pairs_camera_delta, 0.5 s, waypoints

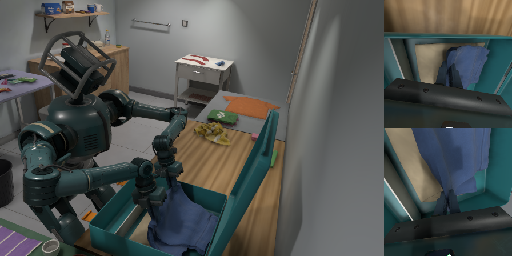R -130 322 1000, 19 91 36, 93 -5 -37, 8. L -77 250 1158, 18 92 35, 85 4 -53, 8. Base. Camera 1646, 9 -89 -45

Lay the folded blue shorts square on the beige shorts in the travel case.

R: position x=-22 y=+20 z=+18 rotation rx=+0.2 ry=-0.3 rz=+0.7 grip=-3 | L: position x=-25 y=+18 z=+18 rotation rx=+0.5 ry=+0.1 rz=+1.1 grip=-3 | base forward=+0 left=+0 turn_left=+0.0
